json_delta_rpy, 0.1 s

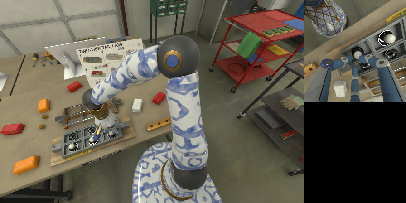R 347 258 938, 1 0 -100, 81 59 1, 22, tips 0 -18 146, 17 9 146, -18 9 146. Base. Camera 12 132 1547, 59 -16 -79, -26 -97 0

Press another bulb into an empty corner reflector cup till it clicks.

{"arm": {"position": {"x": 0.9, "y": -27.4, "z": 4.6}, "grip": 0.23}}
